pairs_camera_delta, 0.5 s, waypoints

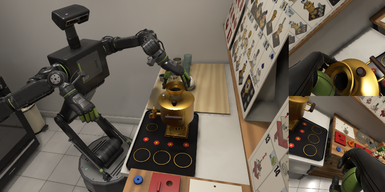R -231 107 909, 12 82 56, 83 23 -51, 8, tips 17 31 106, 18 64 108, 7 43 74, -10 41 66, -22 39 60. L 148 -41 988, 11 83 55, -96 -5 26, 91, tips 15 8 123, 21 -99 126, 5 -97 126, -13 -94 121, -27 -94 107. Base. Camera 827, -12 -82 -56

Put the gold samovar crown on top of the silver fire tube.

R: position x=+0 y=+0 z=+0 grip=+1 thumb thumb_x=-1 thumb_y=+0 thumb_z=+1 index index_x=+0 index_y=+0 index_z=+0 middle middle_x=+0 middle_y=+0 middle_z=+0 ring ring_x=+0 ring_y=+0 ring_z=+0 little little_x=+0 little_y=+0 little_z=+0 | L: position x=+1 y=+8 z=+5 grip=-15 thumb thumb_x=-1 thumb_y=-27 thumb_z=+2 index index_x=-2 index_y=+13 index_z=+3 middle middle_x=+1 middle_y=+10 middle_z=+0 ring ring_x=+1 ring_y=+4 ring_z=+0 little little_x=+0 little_y=-2 little_z=+0 | base forward=+0 left=+0 turn_left=+0.0
